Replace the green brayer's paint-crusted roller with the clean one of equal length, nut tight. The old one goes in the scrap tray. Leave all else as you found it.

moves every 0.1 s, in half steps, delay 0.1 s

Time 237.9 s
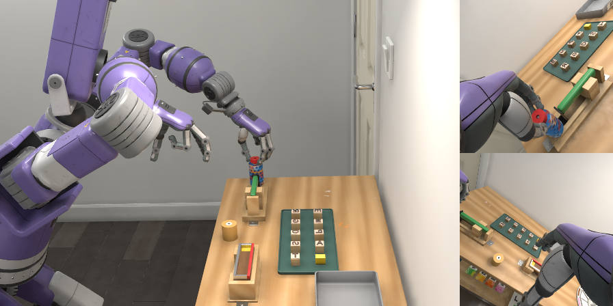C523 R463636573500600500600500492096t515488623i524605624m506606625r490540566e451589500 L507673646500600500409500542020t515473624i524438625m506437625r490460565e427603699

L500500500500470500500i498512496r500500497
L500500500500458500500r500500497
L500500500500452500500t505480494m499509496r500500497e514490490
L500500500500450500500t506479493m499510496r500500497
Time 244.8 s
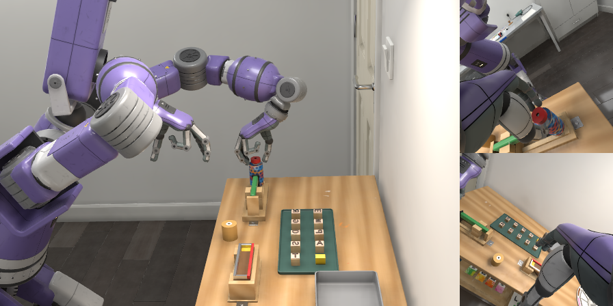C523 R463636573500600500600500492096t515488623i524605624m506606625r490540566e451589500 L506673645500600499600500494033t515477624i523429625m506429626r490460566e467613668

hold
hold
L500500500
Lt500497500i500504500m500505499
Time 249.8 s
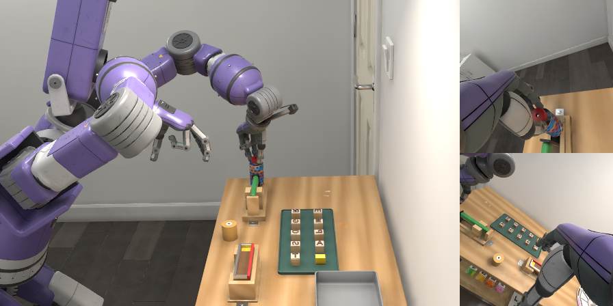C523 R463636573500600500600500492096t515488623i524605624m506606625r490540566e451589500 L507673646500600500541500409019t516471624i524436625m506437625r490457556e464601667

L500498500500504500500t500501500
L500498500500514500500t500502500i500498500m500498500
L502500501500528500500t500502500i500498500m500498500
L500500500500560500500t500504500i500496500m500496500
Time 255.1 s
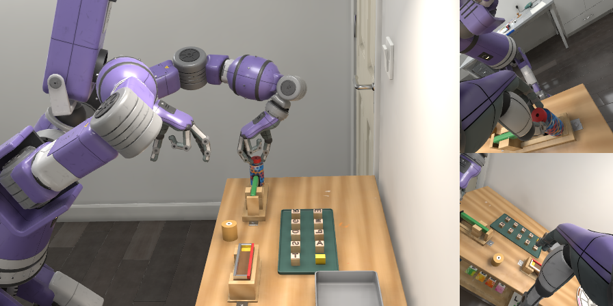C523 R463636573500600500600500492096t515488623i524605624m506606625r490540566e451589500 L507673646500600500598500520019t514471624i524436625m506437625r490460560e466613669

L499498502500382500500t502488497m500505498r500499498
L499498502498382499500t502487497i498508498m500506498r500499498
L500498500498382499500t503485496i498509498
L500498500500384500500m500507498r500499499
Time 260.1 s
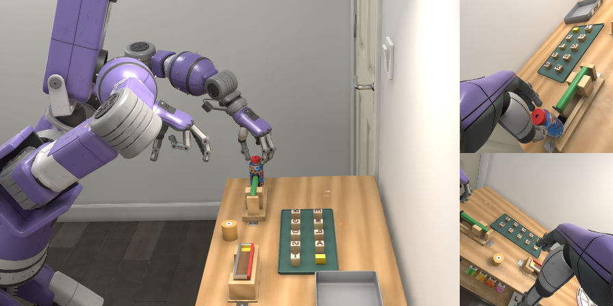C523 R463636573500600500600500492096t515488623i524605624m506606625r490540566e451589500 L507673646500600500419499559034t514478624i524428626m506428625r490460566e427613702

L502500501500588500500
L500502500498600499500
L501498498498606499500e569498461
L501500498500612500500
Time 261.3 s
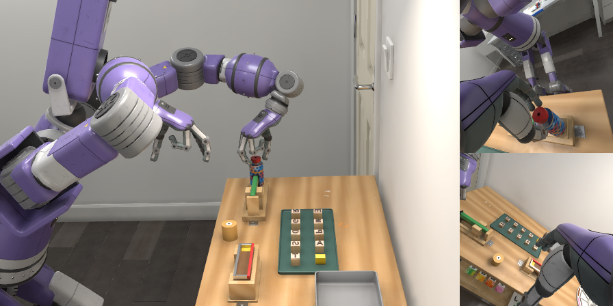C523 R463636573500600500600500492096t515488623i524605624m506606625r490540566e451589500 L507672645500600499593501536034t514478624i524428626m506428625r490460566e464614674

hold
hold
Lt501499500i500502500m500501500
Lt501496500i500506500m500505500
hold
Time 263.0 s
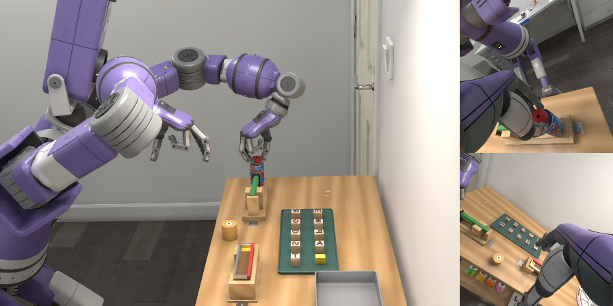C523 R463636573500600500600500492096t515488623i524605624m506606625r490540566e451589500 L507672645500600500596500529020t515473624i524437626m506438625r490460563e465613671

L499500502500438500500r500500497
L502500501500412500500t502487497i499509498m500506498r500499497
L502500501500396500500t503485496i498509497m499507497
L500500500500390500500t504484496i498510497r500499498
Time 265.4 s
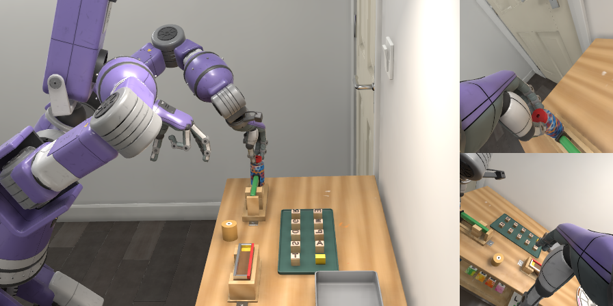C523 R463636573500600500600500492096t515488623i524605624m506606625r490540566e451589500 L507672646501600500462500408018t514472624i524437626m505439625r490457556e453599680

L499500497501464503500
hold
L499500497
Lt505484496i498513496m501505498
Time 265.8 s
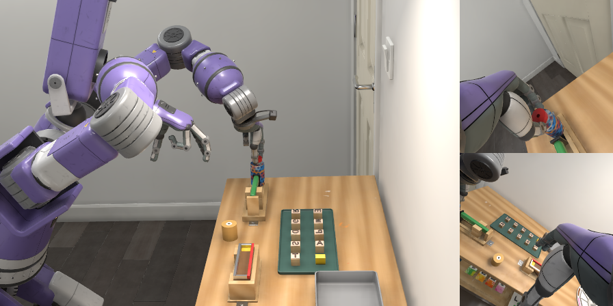C523 R463636573500600500600500492096t515488623i524605624m506606625r490540566e451589500 L507672646501600500483500401018t515472624i524437626m505439625r490457556e457599675

Lt504489498i498509498m500504499
Lt501497499i499503499m500501499
Lt500501500i500499500m499500500
Lt500502500m500499500
L500502500500504500500t500502500i500499500m500498500
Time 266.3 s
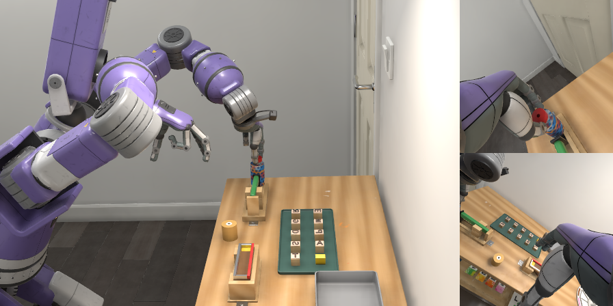C523 R463636573500600500600500492096t515488623i524605624m506606625r490540566e451589500 L507672646500600500483500401020t515473624i524436626m506438625r490457556e458599675

L500502500500514500500t500503500i500498500m500498500
L500502500500530500500t500505500i500493499m500492500r500501502
L502500501500562500500t500503500i499492499m500491500r500502506
L499500502500590500500i499495499m501494500r500502507
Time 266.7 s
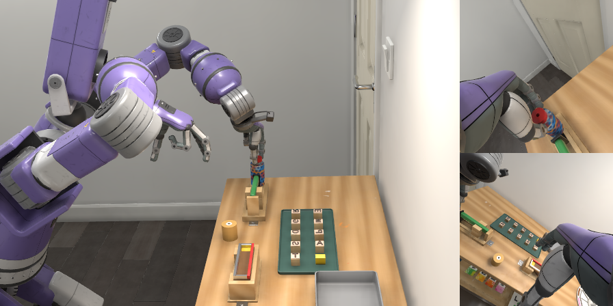C523 R463636573500600500600500492096t515488623i524605624m506606625r490540566e451589500 L507673646500600500473500404027t515476624i524433626m505435625r490457556e456599676

L499500502499606502500i500499500r500502507
L497500501499610502500r500501505
L500500500498610499500e417552581
L500500500498608499500
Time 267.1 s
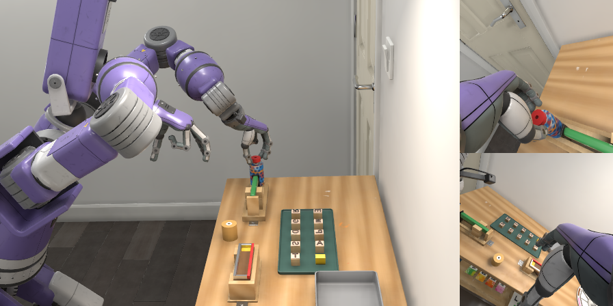C523 R463636573500600500600500492096t515488623i524605624m506606625r490540566e451589500 L507672646499600500418499443034t515478624i524428625m506429625r490460564e444601690

L500500500498606499500r500500501
L499498502498602499500
L501500503498592499500
L502500501498586499500
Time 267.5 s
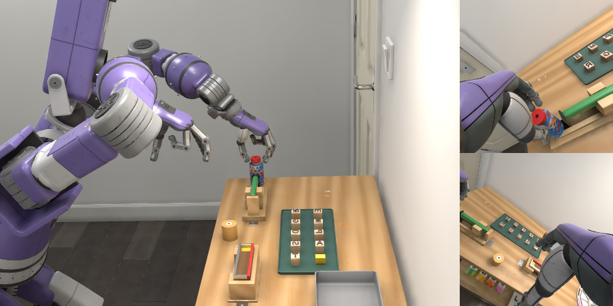C523 R463636573500600500600500492096t515488623i524605624m506606625r490540566e451589500 L507673646499600500401499514033t515478624i524428625m506429625r490460566e429612701

L502500501500584500500
L502500501500584500500
L502498501501584498500e527512491
L500500500500590500500
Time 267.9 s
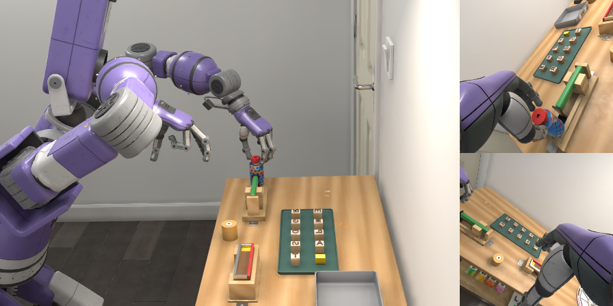C523 R463636573500600500600500492096t515488623i524605624m506606625r490540566e451589500 L507673646499600500425499567033t515478624i524428625m506429625r490460566e428614702

L500502500500600500500
L501500498498604499500
L501500498498608499500e580504450
L501500498500608500500
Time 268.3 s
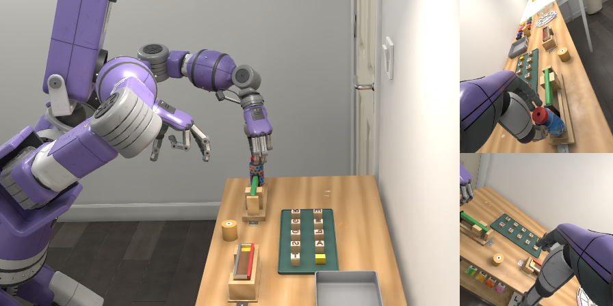C523 R463636573500600500600500492096t515488623i524605624m506606625r490540566e451589500 L507673646500600501483499599033t515478624i524428625m506429625r490460566e439614697

L500500500500612500500
L501500498500610500500
L500500500500610500500
L500500500502598501500
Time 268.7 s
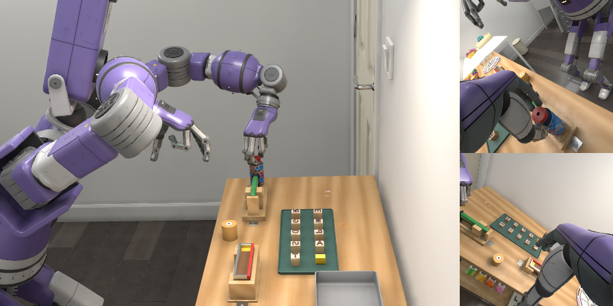C523 R463636573500600500600500492096t515488623i524605624m506606625r490540566e451589500 L507672646500600499555501583033t515478624i524428625m506429625r490460566e455615684

L500500500503580499500
L499500502503550499500
L499500502
hold
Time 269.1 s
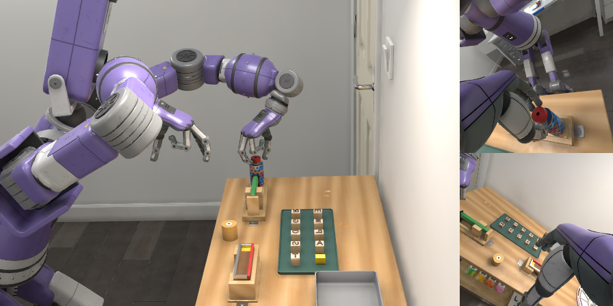C523 R463636573500600500600500492096t515488623i524605624m506606625r490540566e451589500 L507672646500600499591500541033t515478624i524428625m506429625r490460566e464614674

L500500500502500501500
L500500500
hold
Lt500496500i500505500m500505500
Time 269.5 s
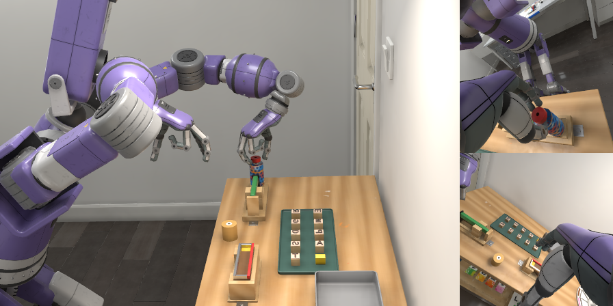C523 R463636573500600500600500492096t515488623i524605624m506606625r490540566e451589500 L507672646500600500592500539033t515478624i524428625m506429625r490460566e464614673

hold
Li500505500
Lt500497500i500505500m500505500
Lt500497500i500505500m500505500
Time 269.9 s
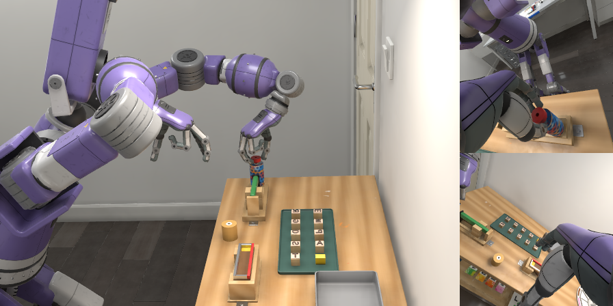C523 R463636573500600500600500492096t515488623i524605624m506606625r490540566e451589500 L507672646500600500592500539025t515474624i524433625m506433625r490460566e464614673

Lt500497500i500505500m500502500
Lt500501500i499501500
Lt501494499i499503499m500503499r500500499
Lt501487497i499506498m500507498r500500497
Lt501488497i499505498m500506498
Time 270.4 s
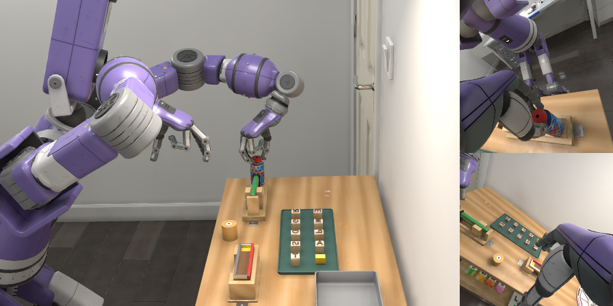C523 R463636573500600500600500492096t515488623i524605624m506606625r490540566e451589500 L507672646500600500592500539022t515474624i524437626m506436625r490460566e464614673

L500500500500488500500t501488497i499506498m500507498r500500497
L500500500500468500500r500500497
L502500501501442498500
L499500502501416498500r500500497e457492554
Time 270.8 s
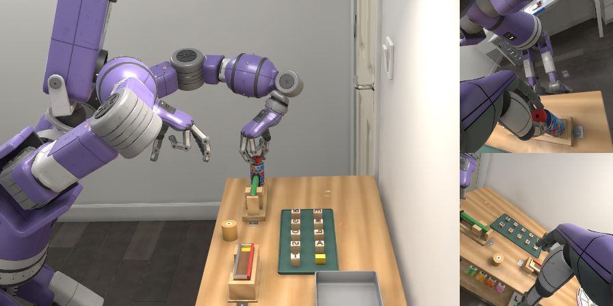C523 R463636573500600500600500492096t515488623i524605624m506606625r490540566e451589500 L507672646500600500588500547020t515472624i524437625m507436626r490460562e463614675

L499500502500398500500
L499500502498392499500t502486497i499507499m499508497r500499497
L500500500498392499500t502484496i499508498m499509496r500499497
L500500500498392499500t503483495
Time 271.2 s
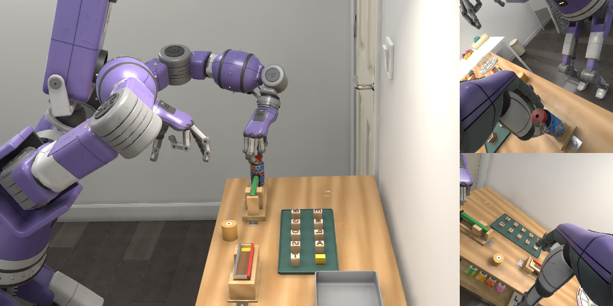C523 R463636573500600500600500492096t515488623i524605624m506606625r490540566e451589500 L507672646500600501541499591019t514472624i524437625m507436626r490459559e452613687

L500500500500390500500r500499498
L500500500500392500500
L500500500498398499500t502484495i498508497r500498499
L500500500498406499500
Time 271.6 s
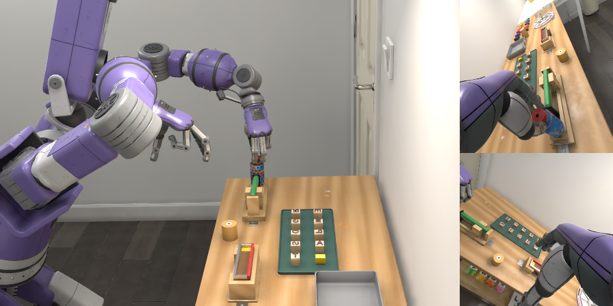C523 R463636573500600500600500492096t515488623i524605624m506606625r490540566e451589500 L507672646499600501467499594018t515471624i525437626m506437625r490458556e436613698

L500500500498412499500
L500500500500416500500
L500500500500416500500
L500500500500412500500e506488496
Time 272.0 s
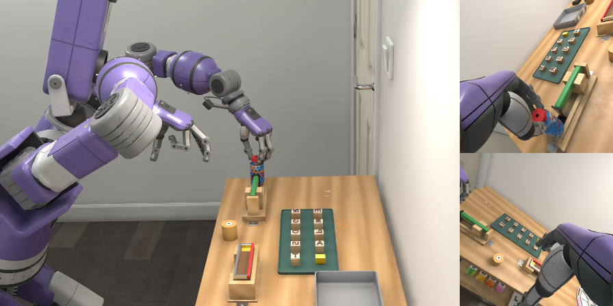C523 R463636573500600500600500492096t515488623i524605624m506606625r490540566e451589500 L507672646500600500418500557019t514471624i524438625m506437625r490457556e427613702

L502500501501410498500
L502500501501406498500
L503498499500398500500
L503500499500396500500e572450441
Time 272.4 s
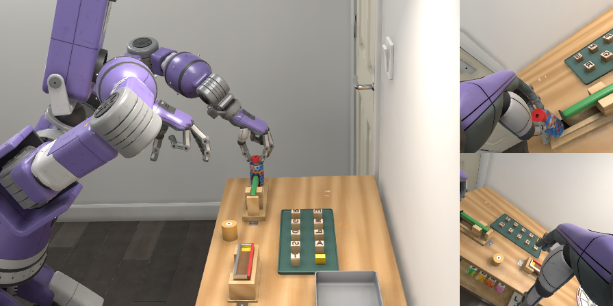C523 R463636573500600500600500492096t515488623i524605624m506606625r490540566e451589500 L507672646500600500400500497019t514471624i524438625m506437625r490457556e431608699

L502500501500394500500
L502500501500392500500
L502498501500392500500
L501500498502394501500
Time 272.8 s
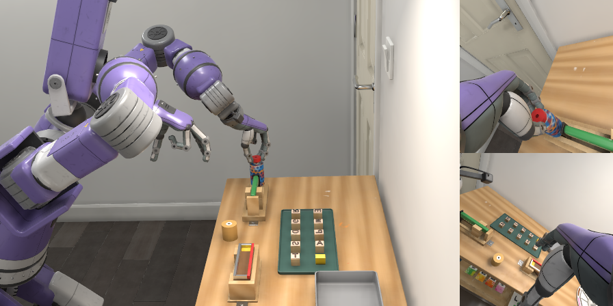C523 R463636573500600500600500492096t515488623i524605624m506606625r490540566e451589500 L507672646500600499428500431019t514471624i524438625m506437625r490457556e446599686

L501500498502412501500
L501498498500436500500
L500498500500466500500
L500500500
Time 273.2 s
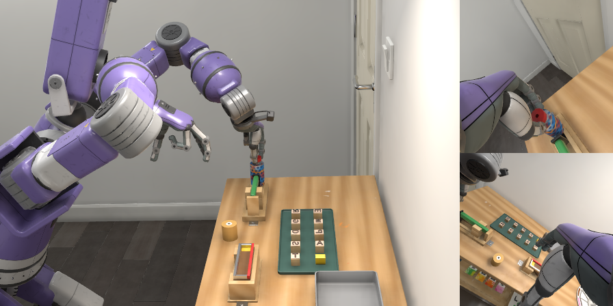C523 R463636573500600500600500492096t515488623i524605624m506606625r490540566e451589500 L507672646500600500481500402019t514471624i524438625m506437625r490457556e457596674

hold
hold
Lt503489497i499505499m500506498
L500500500500502500500t501497500i500501500m500501500
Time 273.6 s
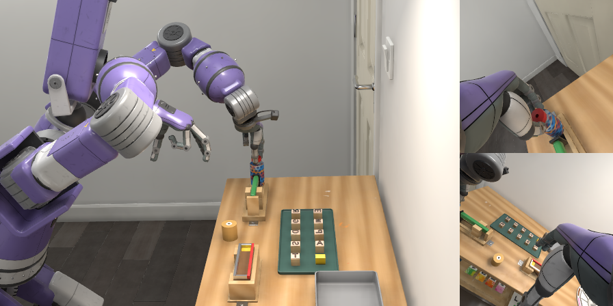C523 R463636573500600500600500492096t515488623i524605624m506606625r490540566e451589500 L507672646500600500486500401019t514471624i524438625m506437625r490457556e458596672

Lt500501500i500499500m500499500e500506506
L500500500500504500500t500502500i500499500m500499500
L500500500500512500500t500502500i500498500m500498500
L500500500500528500500t500502500i500497500m500498500
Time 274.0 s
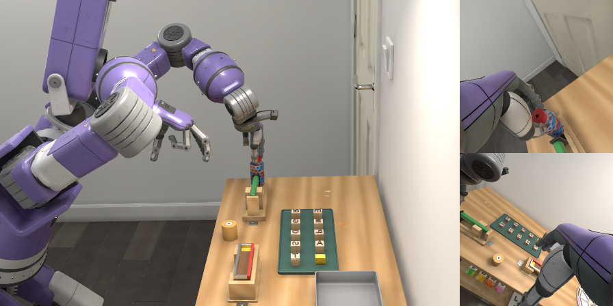C523 R463636573500600500600500492096t515488623i524605624m506606625r490540566e451589500 L507672646500600500484500401023t514474624i524436625m506435626r490457556e458597673

L500500500498558499500t500505500i500494500m500494500r500501502
L500500500498588499500t501504500i500494500r500501505
L497500501500602500500i499496500r500501506
L498500499500608500500t501500500r500501505
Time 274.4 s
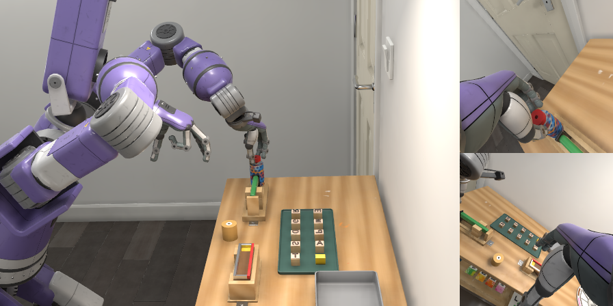C523 R463636573500600500600500492096t515488623i524605624m506606625r490540566e451589500 L507672646500600500442500419033t514478624i524430626m506429626r490458559e452597680

L500500500500608500500r500501505e421548582
L500500500500606500500r500502504
L499500502500606500500r500501503
L500500500498604499500
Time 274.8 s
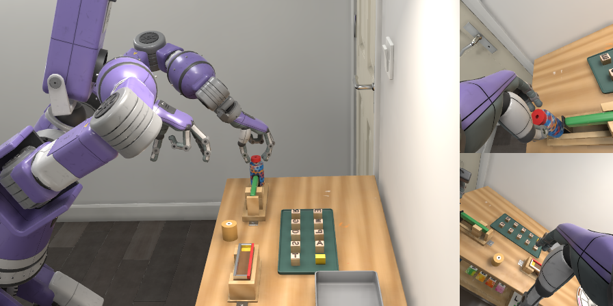C523 R463636573500600500600500492096t515488623i524605624m506606625r490540566e451589500 L507672646500600501402500481033t515477624i523429626m506429626r490459565e436605696

L502500501498598499500r500500501
L501500503498588499500
L501500503500582500500
L502500501500582500500
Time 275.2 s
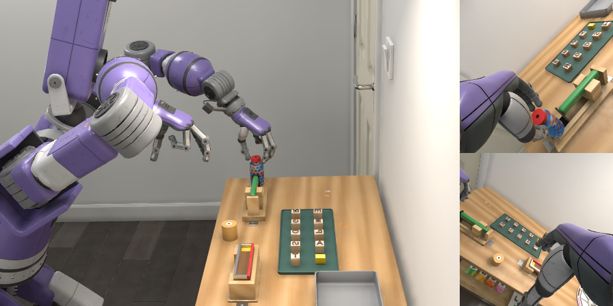C523 R463636573500600500600500492096t515488623i524605624m506606625r490540566e451589500 L507672646500600500411500545033t515477624i523429626m506429626r490460566e427612702

L502500501500584500500e524512492
L500500500500592500500e539520487
L498500499500602500500
L501500498500608500500
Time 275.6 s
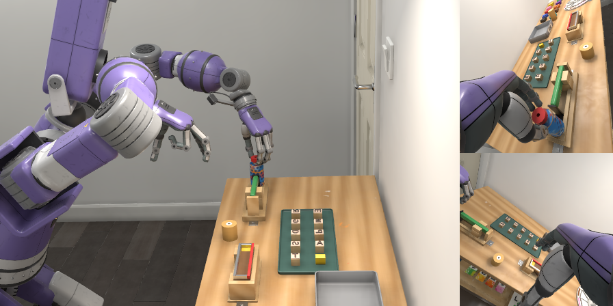C523 R463636573500600500600500492096t515488623i524605624m506606625r490540566e451589500 L507672646500600501453499588033t515477624i523429626m506429626r490460566e431614701

L501500498498608499500
L501500498500610500500
L501500498500608500500
L501500498500606500500
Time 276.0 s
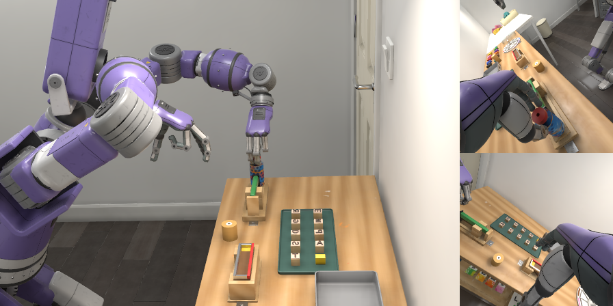C523 R463636573500600500600500492096t515488623i524605624m506606625r490540566e451589500 L507672646500600500527500596033t515477624i523429626m506429626r490460566e447614692

L500500500500606500500
L500500500502594501500
L500500500503572499500
L499500502503544499500
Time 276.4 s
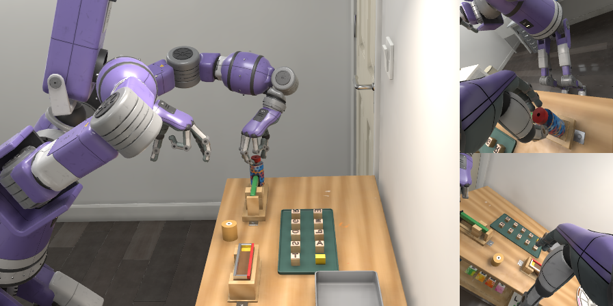C523 R463636573500600500600500492096t515488623i524605624m506606625r490540566e451589500 L507672646500600499582501558033t515477624i523429626m506429626r490460566e460614678

L501500503503518499500
L501500503502504501500
hold
L500500500
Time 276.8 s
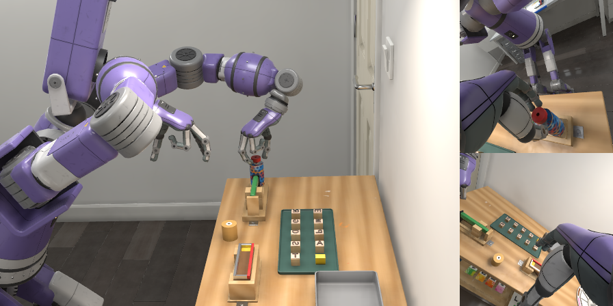C523 R463636573500600500600500492096t515488623i524605624m506606625r490540566e451589500 L507672646500600500589500546033t515477624i523429626m506429626r490460566e463613674

Lt500499500i500502500m500502500
Lt500495500i500505500m500506500
Li500505500
Lt500496500i500505500m500506500
Lt500496500i500506500m500506500
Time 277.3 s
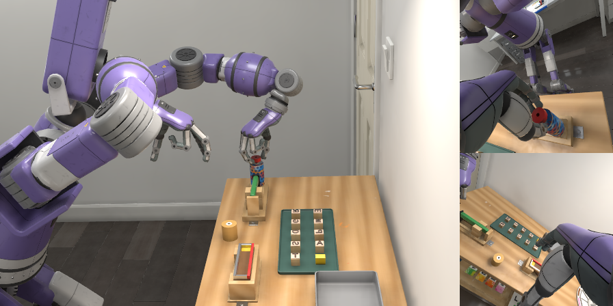C523 R463636573500600500600500492096t515488623i524605624m506606625r490540566e451589500 L507672646500600500589500546024t515473624i523433626m506434626r490460566e463613674

Lt500496500i500506500m500506500
Lt500496499i500502499m500502498
Lt501489497i499504498m500504497r500500497
Lt502482494i499506497m500507496
